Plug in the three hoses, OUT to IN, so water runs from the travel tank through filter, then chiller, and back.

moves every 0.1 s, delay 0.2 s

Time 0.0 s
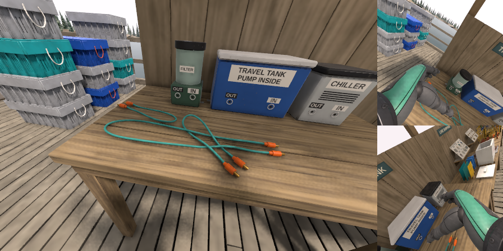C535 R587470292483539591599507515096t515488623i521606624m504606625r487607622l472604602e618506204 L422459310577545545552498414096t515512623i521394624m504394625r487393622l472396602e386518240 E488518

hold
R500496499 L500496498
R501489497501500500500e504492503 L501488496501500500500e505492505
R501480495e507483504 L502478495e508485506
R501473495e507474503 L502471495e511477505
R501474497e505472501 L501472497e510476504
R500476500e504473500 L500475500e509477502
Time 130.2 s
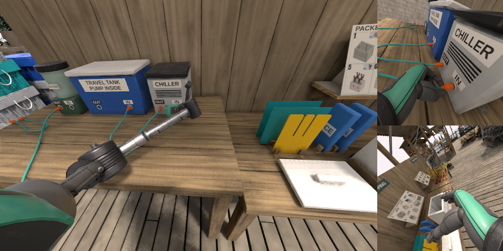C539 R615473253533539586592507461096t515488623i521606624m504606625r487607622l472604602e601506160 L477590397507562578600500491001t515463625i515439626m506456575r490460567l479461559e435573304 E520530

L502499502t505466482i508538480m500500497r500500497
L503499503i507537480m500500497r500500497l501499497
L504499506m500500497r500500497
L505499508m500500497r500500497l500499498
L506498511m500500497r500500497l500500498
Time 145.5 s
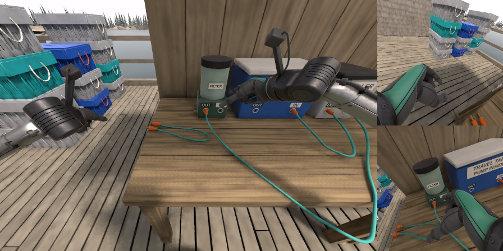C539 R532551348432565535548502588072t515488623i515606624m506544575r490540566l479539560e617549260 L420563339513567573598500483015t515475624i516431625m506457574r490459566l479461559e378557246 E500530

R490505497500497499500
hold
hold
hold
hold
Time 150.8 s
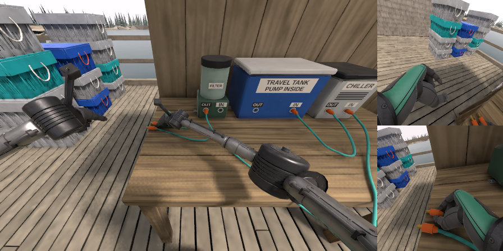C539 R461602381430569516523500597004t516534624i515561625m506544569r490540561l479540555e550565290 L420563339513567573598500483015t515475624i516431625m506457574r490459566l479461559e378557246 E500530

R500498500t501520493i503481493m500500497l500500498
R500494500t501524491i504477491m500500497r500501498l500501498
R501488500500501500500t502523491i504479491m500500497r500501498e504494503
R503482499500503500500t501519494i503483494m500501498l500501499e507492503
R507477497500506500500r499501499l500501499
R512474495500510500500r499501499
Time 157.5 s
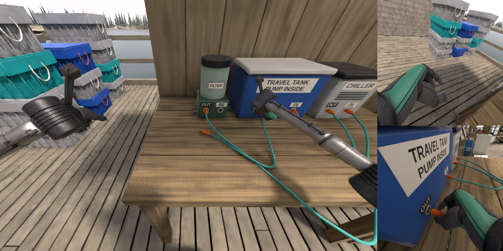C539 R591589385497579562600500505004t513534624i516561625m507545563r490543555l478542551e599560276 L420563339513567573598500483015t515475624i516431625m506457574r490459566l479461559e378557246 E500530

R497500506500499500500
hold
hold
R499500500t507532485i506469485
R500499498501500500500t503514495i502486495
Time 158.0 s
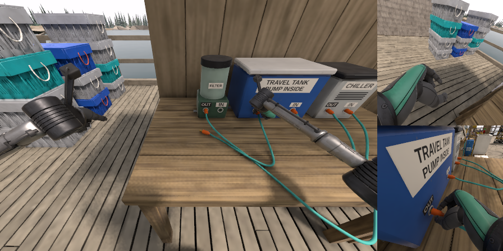C539 R591589387497579561600500505004t514534624i516561625m507545563r490543555l478542551e597560278 L420563339513567573598500483015t515475624i516431625m506457574r490459566l479461559e378557246 E500530

R500500497502500500500t499500500i500501500
R500500495504501500500t499499500e507499494
R501501491509502501500t499498500i500501500
R501503488515503501500t500498500i500501500
R501504487515503501500t500497500i500502500
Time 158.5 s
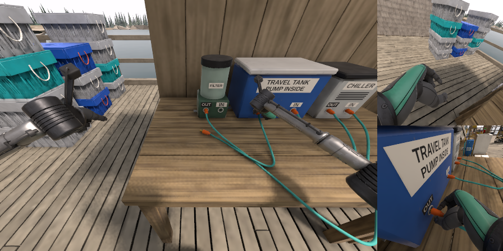C539 R591589386497577564600500504007t514532625i515564626m507545563r490543555l478542551e599561276 L420563338513567573598500482015t515475624i516431625m506457574r490459566l479461559e378557246 E500530

R501503490513503500500i500502500m500500501r500499501l500500501
R500501495508502500500t500498500i500500499m500498504r500498504l500498504
Rt501499500i500499500m500499506r500497505l500499503
Rm500498507r500499506l500499504
Rm500500503r500499504
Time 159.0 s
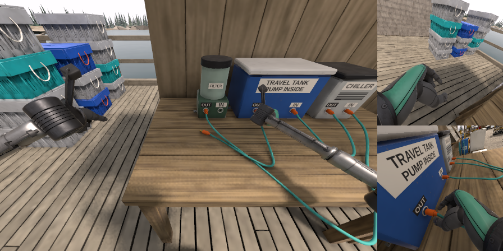C539 R591590382500561579600500500011t514529625i515565625m507545564r490542557l478542552e604564269 L420563339513567573598500482015t515475624i516431625m506457574r490459566l479461559e378557246 E500530

Rm500500502l501498504
Rt500506500i500495500m499501504r500500504l501498504
R499500501
Ri500494500
R499500501t500505500i501494500
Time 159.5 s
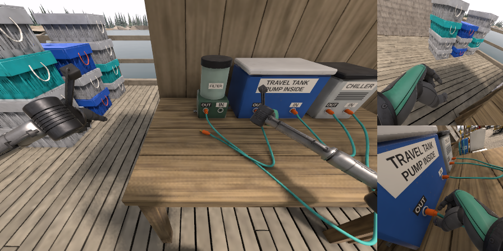C539 R591590382500561579600500500009t515530625i515564626m507543571r490540563l479539558e604564269 L420563339513567573598500483015t515475624i516431625m506457574r490459566l479461559e378557246 E500530

Rt500505500i501494500m500500501
Rt500501499i500498499
Rt502515495i503484494m500500499r500500499l500501499
Rt503528488i505471487m500500497r500500497l501501498
R499499501t504537482i507464480l501500497
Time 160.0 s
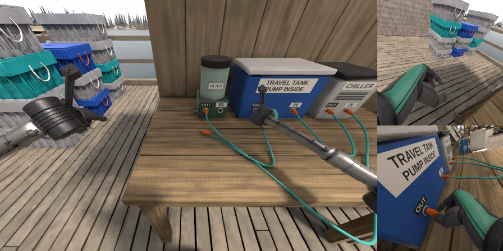C539 R591590383500561579600500500001t515535625i516558627m506544574r490540566l479539559e604565269 L420563339513567573598500483015t515475624i516431625m506457574r490459566l479461559e378557246 E500530

R499498502t504536482m500500497r500500497l501500497
R499498505m500500497r500500497
R499498507m500500497r500500497l500500498
R498497509m500500497r500500497l500500498
R498498512m500500497l500501498
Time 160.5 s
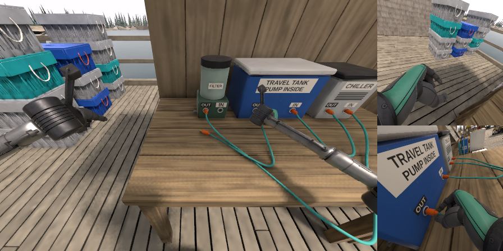C539 R591590383500561579600500499000t515537624i516556626m506544570r490540562l479539556e603565270 L420563339513567573598500483015t515475624i516431625m506457574r490459566l479461559e378557246 E500530

R497498513m500500497r500501497l500501498
R497499514
R496499512m500500497l500501498
Rr499501499
hold
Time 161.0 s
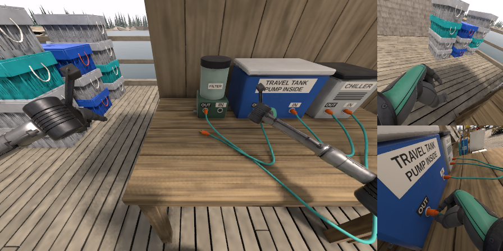C539 R591589385501562579600500499000t513538624i516557626m506544566r490541558l479540553e601565272 L420563339513567573598500483015t515475624i516431625m506457574r490459566l479461559e378557247 E500530

Rm500501498r499501499l500501499
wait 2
R497499506501499500500
R498499502
R499499499
R500499496
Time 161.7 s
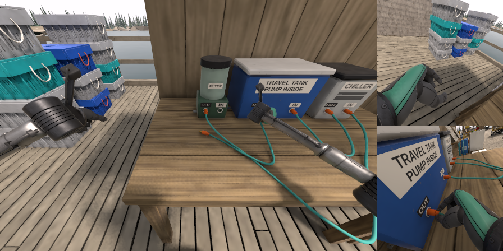C539 R591589386501562579600500498000t512538624i516558626m506545563r490542556l478542551e601565273 L420563339513567573598500483015t515475624i516431625m506457574r490459566l479461559e378557247 E500530

R500499497500500500500
hold
R499498498
hold
hold
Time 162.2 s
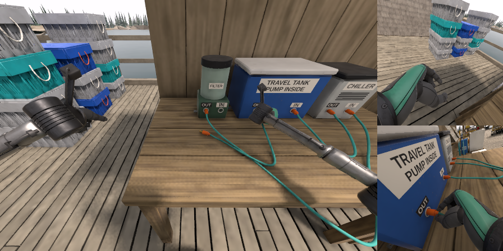C539 R591589384501562579600500498000t513538624i516557626m506545562r490542556l478542551e602565270 L420563339513567573598500483015t515475624i516431625m506457574r490459566l479461559e378557246 E500530

Rt506530486i506467483m500499501r500501500l500500501
Rt504514494i503483492m500500502r500500502
Rt502495499i499503498m500497507r500499505l501498504
R500499497t502488500i499510499m500499510r500498509l501497507
Rt501488501i498511500
hold
Rt500497500i500503500m500500502l500500502
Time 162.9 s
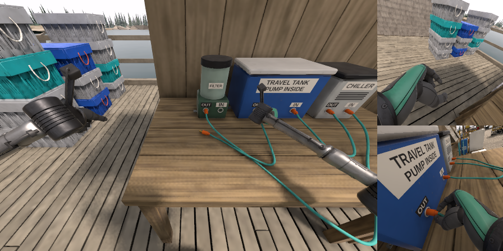C539 R591589384501562579600500498004t515533623i516560624m506543569r490541561l478540555e602565270 L420563339513567573598500483015t515475624i516431625m506457574r490459566l479461559e378557246 E500530

hold
Rt500501500
R500499499
R500498497
R500497496i499500500
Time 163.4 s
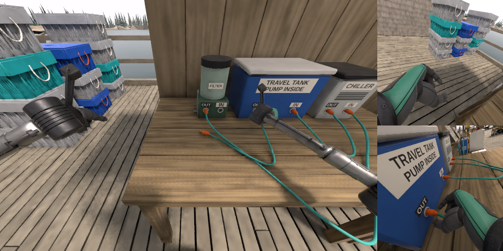C539 R591589383501562579600500498016t515525624i516568625m506543574r490540566l478539559e603565270 L420563339513567573598500483015t515475624i516431625m506457574r490459566l479461559e378557246 E500530

R500493493e507495496
R499487489500499500500
R496483485500497500500
R492482483499494500500
R486484483499490500500
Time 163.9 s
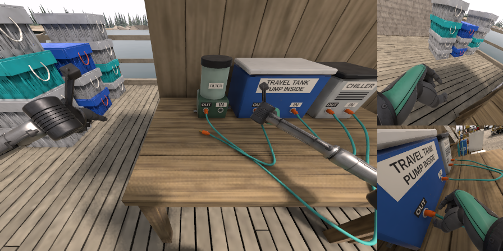C539 R591586380501561579600500499015t515526624i515568625m506543574r490540566l478539559e605563269 L420563339513567573598500483015t515475624i516431625m506457574r490459566l479461559e378557246 E500530

R479486484499487499500
R474490486499483499500
R471492487498481499500
R471494488498480499500e512491488
R470495488498480499500e510491489
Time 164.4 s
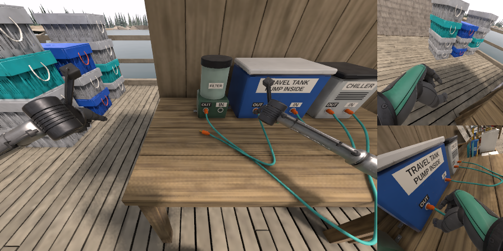C539 R582579372487563577598499517015t515526624i515568625m506543574r490540566l478539559e612560262 L420563339513567573598500482015t515475624i516431625m506457574r490459566l479461559e378557246 E500530

R470497488499480499500e509492490
R470498488499480499500
R470500488498480499500
R469499488498480500500
R470501488498480500500
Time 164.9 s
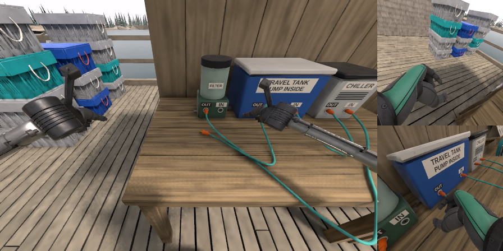C539 R568577367466565568588498547015t515526624i515568625m506543574r490540566l478539559e616557257 L420563339513567573598500483015t515475624i516431625m506457574r490459566l479461559e378557246 E500530

R469504488499480499500
R470507489499480499500
R469510489498480499500
R472510490498481499500
R474510491499483499500
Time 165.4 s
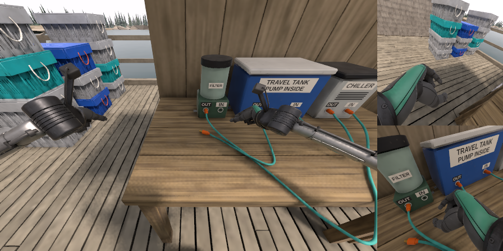C539 R551578360446568550567498574015t515526624i515568625m506543574r490540566l478539559e618556255 L420563339513567573598500483015t515475624i516431625m506457574r490459566l479461559e378557246 E500530

R480508493499487500500
R486506495499491500500e499498503
R492503497500495500500
hold
hold
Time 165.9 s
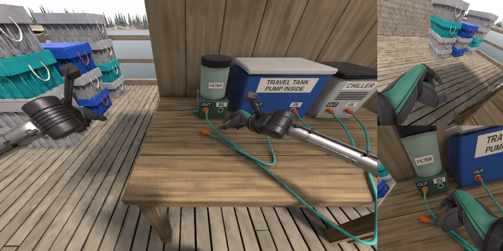C539 R538583355435570530542500591015t515526624i515568625m506543574r490540566l478539559e617556256 L420563338513567573598500483015t515475624i516431625m506457574r490459566l479461559e378557246 E500530

hold
R493501503
R485502508499501500500
R475503513499502500500
R469504516500503500500
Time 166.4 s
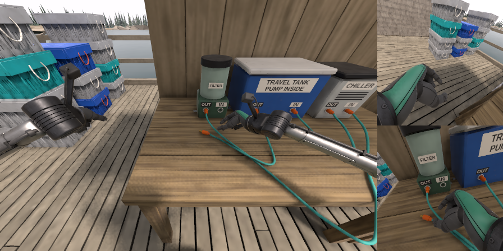C539 R535584355435570529541500591015t515526624i515568625m506543574r490540566l478539559e617556257 L420563339513567573598500483015t515475624i516431625m506457574r490459566l479461559e378557246 E500530

R468508515500504499500
R473511513
R484516508500502500500
R494521503e493507502
R500524499
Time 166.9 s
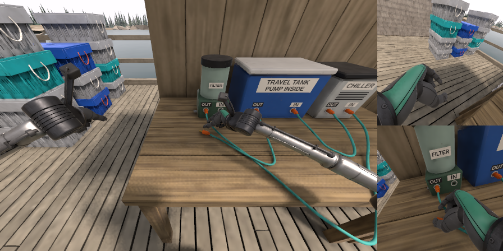C539 R521588363437571532545500589015t515526624i515568625m506543574r490540566l478539559e605564268 L420563338513567573598500483015t515475624i516431625m506457574r490459566l479461559e378557246 E500530

R503522498
R505520497
R507516497
R507513496
R506510496
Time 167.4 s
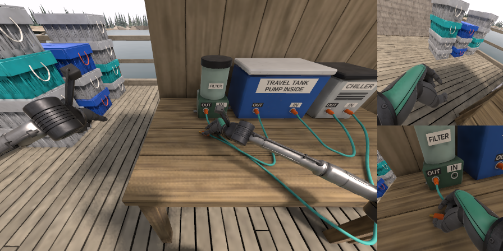C539 R521598363437570532545500589015t515526624i515568625m506543574r490540566l478539559e604568268 L420563339513567573598500483015t515475624i516431625m506457574r490459566l479461559e378557246 E500530

R505507497i499499501r501500500
Rl501500500
R503505499r501499500
hold
Ri500500499
hold
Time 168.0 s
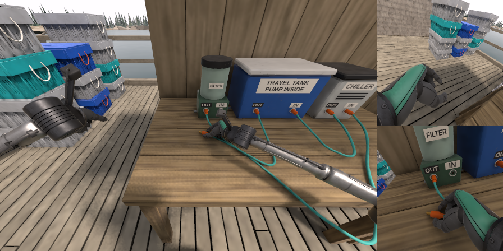C539 R523601362437571532545499589015t515526624i515567626m506543574r490540566l479539559e605568266 L420563339513567573598500483015t515475624i516431625m506457574r490459566l479461559e378557246 E500530

R503507498
hold
R504507498r501500500
Ri499501500l499500501
Ri499502500
hold
Rt500503500i500498500
Rt500505500i500496500r500500499
Rt500505500
Rt499505500i500496500
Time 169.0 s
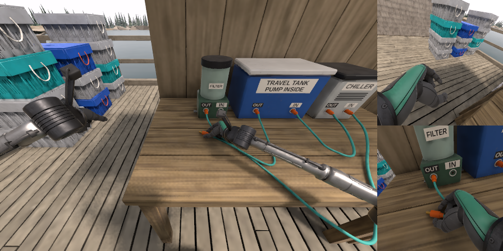C539 R524602362437571532544499590014t515526625i515567625m506543574r490540567l479539560e605569266 L420563339513567573598500483015t515475624i516431625m506457574r490459566l479461559e378557246 E500530

R503506499t499505500i500496500
Ri500496500
Rt501508498i501493498l499500500
Rt503523492i504478492m500500497r500500497l500500498
Rt505536483i507466483l500500497
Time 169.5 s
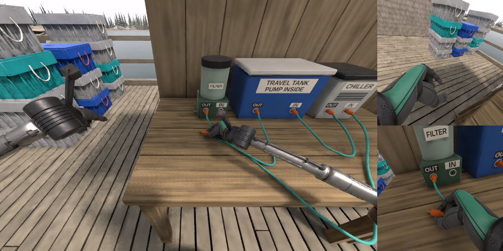C539 R523602362437571532545499589007t515532625i515563626m506543574r490540566l479539560e605569266 L420563339513567573598500483015t515475624i516431625m506457574r490459566l479461559e378557246 E500530

Rt505539480i507463480m500500497r500500497
Rm500500497r500500497l500500497
Rm500500497r500500497
Ri507463480m500500497l500501498
Rm500500497r500500497l500501498
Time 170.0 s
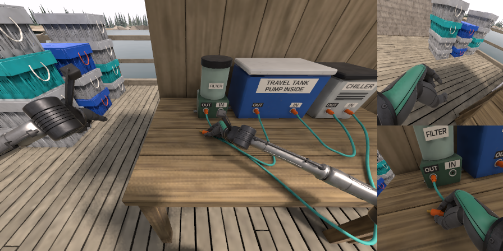C539 R524602362437571532544499590003t515535624i516561625m506544571r490540563l479539557e605568266 L420563339513567573598500483015t515475624i516431625m506457574r490459566l479461559e378557246 E500530

hold
Rm500500497r501501497l500501498
R502503497
R502500497
R502493497499503501500m500500497r500501497l500500498
R502486497499505501500
R500478497499508501500e500495504
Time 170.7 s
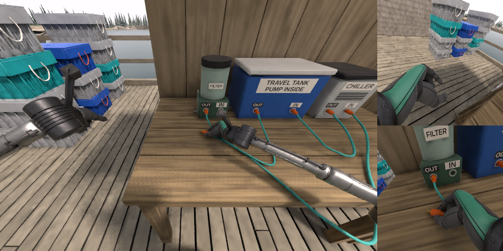C539 R524601362437571532544499590003t515535624i516561625m506544566r490541560l479542553e605568265 L420563339513567573598500483015t515475624i516431625m506457574r490459566l479461559e378557246 E500530

R499472497500511501500e497495508
R499471497500515501500m500501499r500501498l500500499
R500475498500518500500
R503481499500519500500
R506486500500520500500
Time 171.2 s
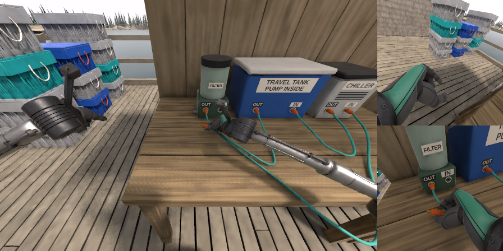C539 R524590361442570541557500582003t514535624i516562625m506545563r490542557l479541551e604566268 L420563338513567573598500483015t515475624i516431625m506457574r490459566l479461559e378557246 E500530

R509490501500520500500
R511493502500520499500
R512495503500520499500e485500512
R513496504499520500500e484499512
R513497506499520500500e482499512
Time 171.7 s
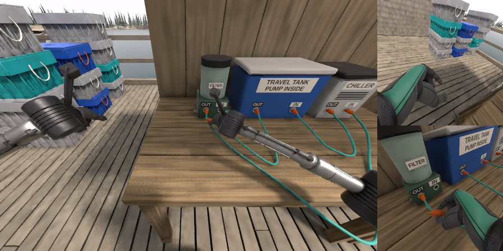C539 R527584361456570557579500561003t511535624i516562625m506545562r490543556l478541551e597568273 L420563338513567573598500483015t515475624i516431625m506457574r490459566l479461559e378557246 E500530

R514499509499520499500
R514503514498520498500
R516506520497520498500t512537481
R516509523497519499500
R515510524497517499500
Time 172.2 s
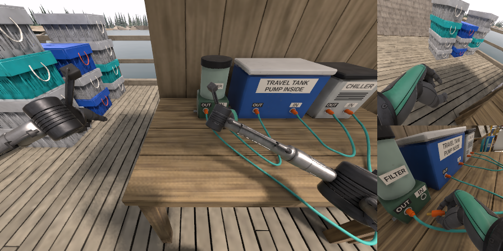C539 R536583366481571568596500527003t509536623i516562625m506545562r490543556l478541551e588569280 L420563339513567573598500483015t515475624i516431625m506457574r490459566l479461559e378557246 E500530

R513509522498514499500
R509506519498511499500t514537481
R506504515499507499500
R502502510
R501502506
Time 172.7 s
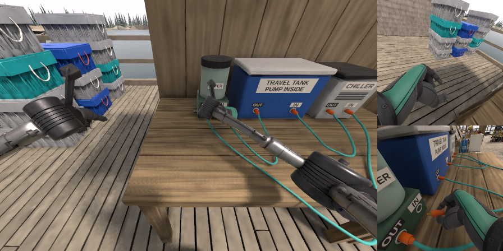C539 R544588377501575567600499500003t510536624i516562625m506545562r490543556l478541551e576567286 L420563339513567573598500483015t515475624i516431625m506457574r490459566l479461559e378557246 E500530

R500501504e499496503
hold
hold
hold
hold
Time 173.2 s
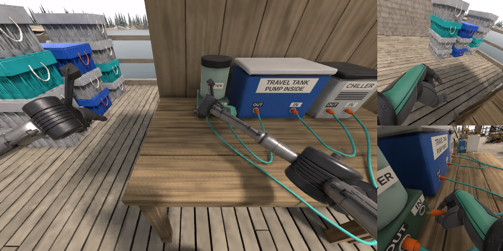C539 R544589381503575566600499497003t512535624i516562625m506545562r490543556l478541551e573566287 L420563339513567573598500483015t515475624i516431625m506457574r490459566l479461559e378557246 E500530

hold
R499499501500502500500
R499499502500505500500
R498499504500508500500
R497499505500510500500
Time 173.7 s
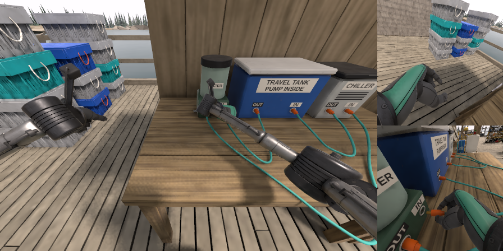C539 R544589381503575566600499497003t512535624i516562625m506545562r490543556l478541551e573565287 L420563339513567573598500483015t515475624i516431625m506457574r490459566l479461559e378557246 E500530

R497498504500509500500
R498499503501507500500
hold
hold
hold
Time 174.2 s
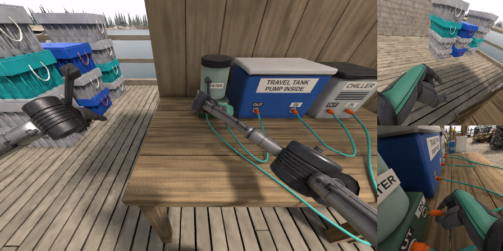C539 R543589383513574566598499482003t512535624i516562625m506545562r490543556l478541551e564563290 L420563338513567573598500483015t515475624i516431625m506457574r490459566l479461559e378557246 E500530

hold
R500499501499502500500
R500500502499503500500
R499500504
R499500505
R500500506t512538480i507463480
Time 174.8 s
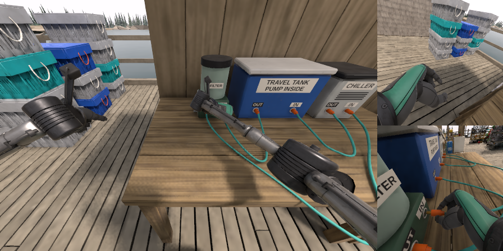C539 R544589383514575565598499480003t512535624i516562625m506545562r490543556l478541551e562563290 L420563339513567573598500483015t515475624i516431625m506457574r490459566l479461559e378557246 E500530

R500500505
R500500503
R500499501500501500500
hold
hold
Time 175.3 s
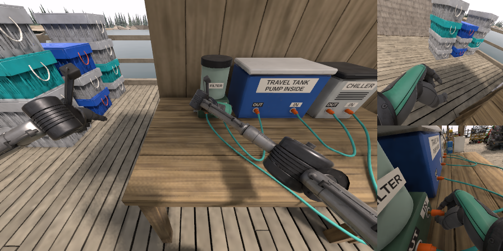C539 R543589386514575565598499480004t513535624i516562625m506545562r490543556l478541551e560562291 L420563339513567573598500483015t515475624i516431625m506457574r490459566l479461559e378557246 E500530

hold
R501500503
R500500506
R499500508
R498500509
R498500508
